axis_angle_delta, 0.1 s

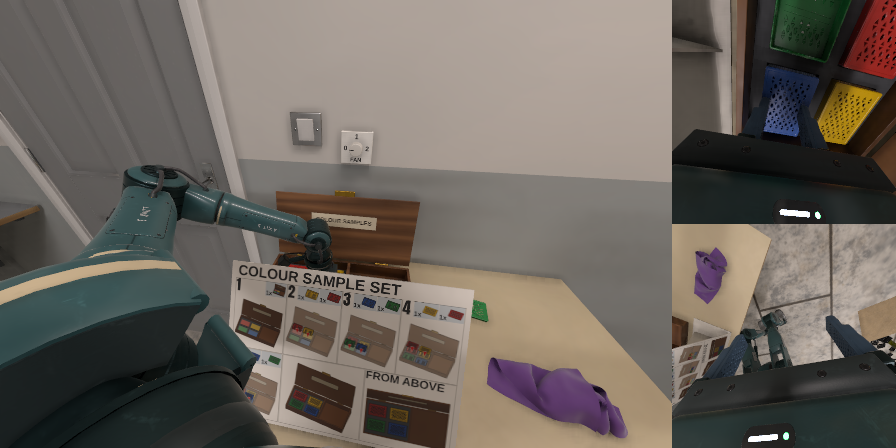R 330 -402 415, 0 1 -100, -34 -94 -1, 110. L 385 354 45, 1 0 -100, 86 50 1, 40. Base. Head 40 33. Camera 95 56 549, 64 54 -54, 64 -77 0

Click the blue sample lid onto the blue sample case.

right position: 0.2 0.1 0.0; rotation: -0.53 0.85 0.04 0.3
left position: 0.0 0.0 -0.1; rotation: -0.77 -0.44 0.46 0.1
base: 0.0 0.0 0.0
head: -0.1 0.0
